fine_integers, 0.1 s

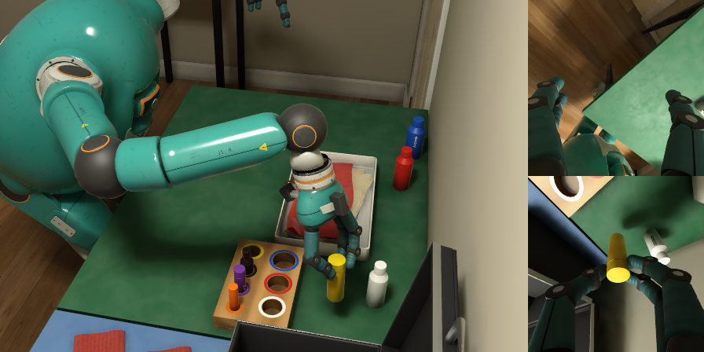R 648 -475 138, 30 -17 -94, 52 85 1, 20, tips 0 -18 145, 12 22 146, -12 16 146. L 381 306 203, 8 0 -100, 70 -71 6, 126, tips 0 75 145, 12 -74 146, -12 -74 146. Base. Camera 677 -1164 847, -16 77 -62, 98 21 0
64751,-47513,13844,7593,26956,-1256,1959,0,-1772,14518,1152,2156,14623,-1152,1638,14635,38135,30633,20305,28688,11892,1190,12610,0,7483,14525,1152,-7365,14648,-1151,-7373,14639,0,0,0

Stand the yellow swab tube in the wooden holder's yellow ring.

62071,-45518,13840,7865,27009,-1251,478,0,-1091,14281,1151,1559,14514,-1152,1200,14467,38144,30646,20305,28689,11896,1196,12610,0,7538,14596,1152,-7395,14636,-1152,-7413,14640,-4,-3,1
